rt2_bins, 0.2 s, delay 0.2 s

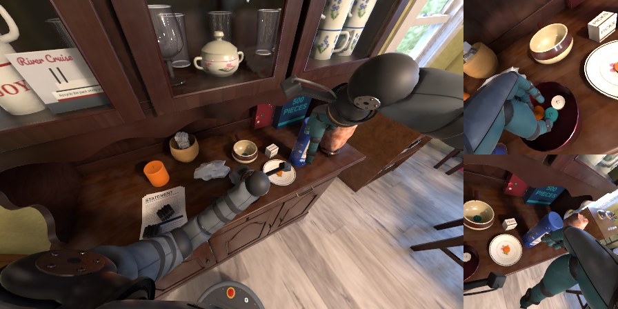R 478 -64 287, 0 0 -100, 100 0 0, 96, tips 15 -12 123, 21 106 124, 4 106 125, -13 107 122, -28 104 102. L 461 81 45, 12 -10 -99, -72 -69 -2, 18, tips 15 -24 125, 16 -70 126, 6 -43 74, -10 -40 66, -21 -39 59. Camera 131 26 559, 65 23 -72, 33 -94 0

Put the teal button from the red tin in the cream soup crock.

0 128 128 128 128 128 128 0 128 128 128 128 128 128 128 128 128 128 128 128 128 128 128 128 128 121 128 128 128 207 128 128 128 128 128 128 128 128 128 128 128 128 128 128 128
